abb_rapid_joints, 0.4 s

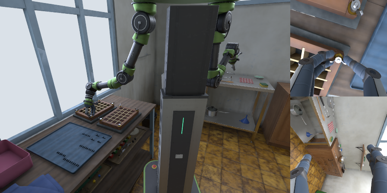R joints 48 2 131 0 -100 0, 433 -607 472, 65 -71 -28, 19 -21 96, 126, tips 0 -75 146, 12 74 147, -12 74 147. L joints 68 18 58 -40 -82 -77, 189 681 76, 0 0 -100, -96 29 0, 21, tips 0 20 145, 12 -18 147, -12 -19 147. Torso joints 785. Base. Camera -904 222 721, 92 0 -40, -1 -100 -1
T_ROB_R: MoveAbsJ [47.9,2.4,131.1,0.2,-99.6,0.0], vmax, fine, tool0;
T_ROB_R: g_MoveTo 126.1;
T_ROB_R: Set_thumb [0.0,-74.9,145.6];
T_ROB_R: Set_index [11.5,73.7,146.7];
T_ROB_R: Set_middle [-11.5,73.7,146.7];
T_ROB_L: MoveAbsJ [68.3,18.0,57.6,-40.1,-82.3,-76.9], vmax, fine, tool0;
T_ROB_L: g_MoveTo 21.1;
T_ROB_L: Set_thumb [0.0,19.8,145.0];
T_ROB_L: Set_index [11.5,-18.1,146.6];
T_ROB_L: Set_middle [-11.5,-18.6,146.6];
Set_torso [785.3];
Set_base [0.0,0.0,0.0];

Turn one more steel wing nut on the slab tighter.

T_ROB_R: Set_index [11.5,73.6,146.8];
T_ROB_R: Set_middle [-11.5,73.6,146.8];
T_ROB_L: MoveAbsJ [68.3,18.8,56.5,-39.5,-84.5,-73.9], vmax, fine, tool0;
T_ROB_L: g_MoveTo 25.3;
T_ROB_L: Set_thumb [0.0,22.6,145.6];
T_ROB_L: Set_index [11.5,-21.1,146.7];
T_ROB_L: Set_middle [-11.5,-19.9,146.6];
